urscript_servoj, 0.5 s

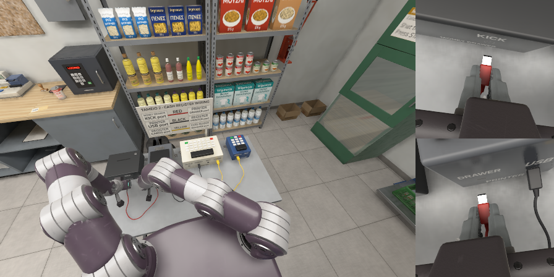R joints -52 83 -8 73 118 -26 -72, 474 204 53, 49 1 -87, -1 -100 -1, 15. L joints 31 57 22 96 -37 -24 7, 476 371 52, 48 -1 -88, -1 -100 0, 15. Torso joints 867. Base. Camera 18 -13 880, 64 -14 -75, -22 -98 0
servoj([-0.9093, 1.4429, -0.1417, 1.2795, 2.0562, -0.4471, -1.2491]) # right
rq_move(214) # right
servoj([0.5328, 0.9904, 0.3810, 1.6734, -0.6489, -0.4260, 0.1227]) # left
rq_move(214) # left
set_torso([0.867])
set_base([0.000, 0.000, 0.0000])

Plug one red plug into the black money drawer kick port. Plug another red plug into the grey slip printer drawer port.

servoj([-0.8682, 1.4818, -0.1616, 1.2119, 2.1374, -0.4432, -1.3724]) # right
rq_move(255) # right
servoj([0.5058, 1.0225, 0.3473, 1.6262, -0.6657, -0.3932, 0.1735]) # left
rq_move(255) # left
set_base([0.000, 0.000, 0.0001])
